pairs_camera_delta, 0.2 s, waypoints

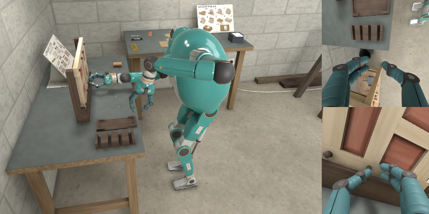R -483 -181 1732, -99 10 -12, -15 -87 48, 18, tips 0 -17 144, 12 18 146, -12 18 146. L -104 7 1184, -28 82 50, 94 15 29, 27, tips 0 23 146, 12 -22 147, -12 -22 147. Base. Camera 1703, 1 -82 -57

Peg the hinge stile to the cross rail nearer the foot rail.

R: position x=-1 y=-3 z=+1 rotation rx=+0.0 ry=+0.6 rz=+0.8 grip=+7 thumb thumb_x=+0 thumb_y=-7 thumb_z=+4 index index_x=+0 index_y=+1 index_z=+0 middle middle_x=+0 middle_y=+1 middle_z=+0 | L: position x=-2 y=+1 z=+0 rotation rx=+0.0 ry=+0.1 rz=-0.1 grip=+1 thumb thumb_x=+0 thumb_y=+1 thumb_z=+0 index index_x=+0 index_y=+0 index_z=+0 middle middle_x=+0 middle_y=+0 middle_z=+0 | base forward=+0 left=+0 turn_left=+0.0
